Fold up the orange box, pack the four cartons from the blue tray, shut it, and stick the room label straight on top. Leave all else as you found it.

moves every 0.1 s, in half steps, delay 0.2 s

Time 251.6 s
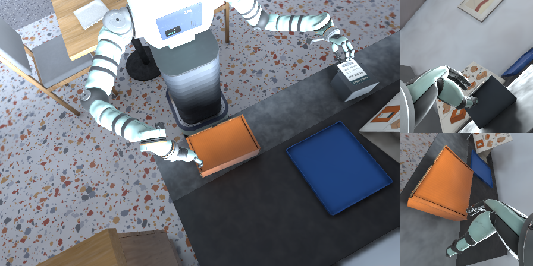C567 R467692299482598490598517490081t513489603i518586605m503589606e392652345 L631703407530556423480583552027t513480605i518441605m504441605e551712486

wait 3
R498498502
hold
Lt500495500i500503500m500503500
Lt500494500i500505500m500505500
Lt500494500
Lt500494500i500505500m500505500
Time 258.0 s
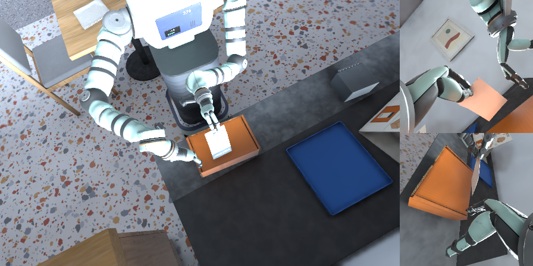C567 R466692299482598490598517490081t513489603i517586605m503589606e392652345 L494676322530556423480583552000t512462603i517455605m501456604e519706418

Lm499508496
L501496504i499520489m498506496
hold
Lm499509495
hold
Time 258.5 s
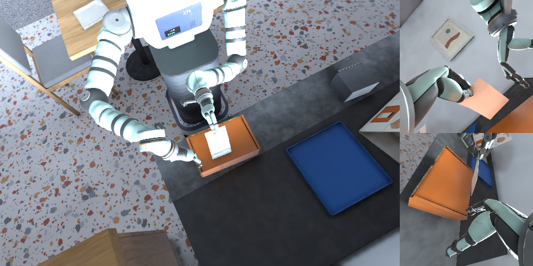C567 R466692299482598490598517490081t513489603i518586605m503589606e392652345 L494676322530556423480583552000t512462603i517455605m505455604e519706418

Lt502478489m500512494
hold
Lt503478489m502513493
hold
hold
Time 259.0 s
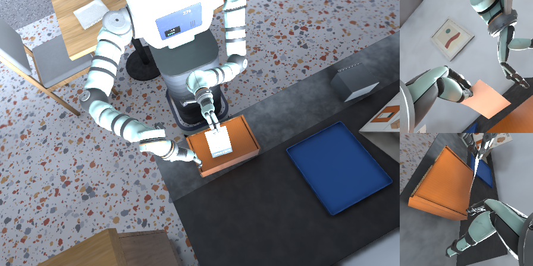C567 R466692299482598490598517490081t513489603i517586605m503589606e392652345 L494676322530556423480583552000t511463603i518456604m502455605e519706418

Lt503477488m501511494
hold
hold
hold
hold
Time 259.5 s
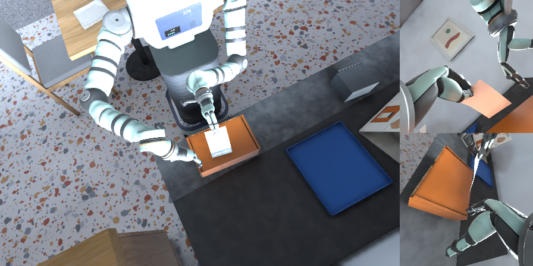C567 R466692299482598490598517490081t513489603i518586605m503589606e392652345 L494676322530556423480583552000t512463603i518457604m505455605e519706418

hold
hold
Lt504477488m499510494
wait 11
Lt505477488m499511493
hold
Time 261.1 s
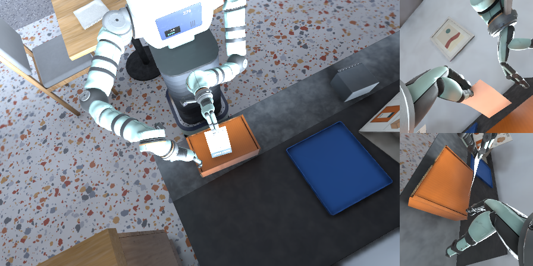C567 R466692299482598490598517490081t513489603i517586605m503589606e392652345 L494676322530556423480583552000t512463603i518456604m505455605e519706418

hold
hold
hold
Lm503511493
hold
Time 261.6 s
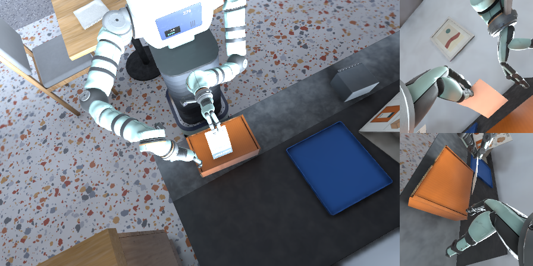C567 R466692299482598490598517490081t513489603i518586605m503589606e392652345 L494676322530556423480583552000t513463604i518456604m501456604e519706418

hold
Lm499509495
hold
hold
hold
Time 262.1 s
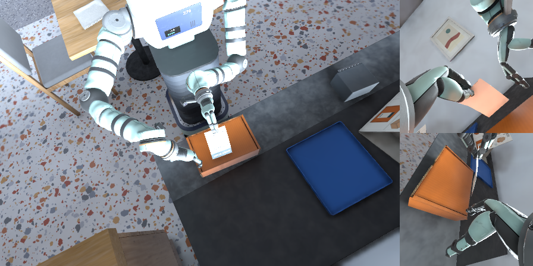C567 R466692299482598490598517490081t513489603i518586605m503589606e392652345 L494676322530556423480583552000t514463604i518456604m505456604e519706418

Lm501510494
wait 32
Li498520488
hold
hold
hold
hold
hold
hold
hold
hold
hold
hold
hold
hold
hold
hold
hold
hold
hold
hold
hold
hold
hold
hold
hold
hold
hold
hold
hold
L500524502502498498500
L500546500501496496500
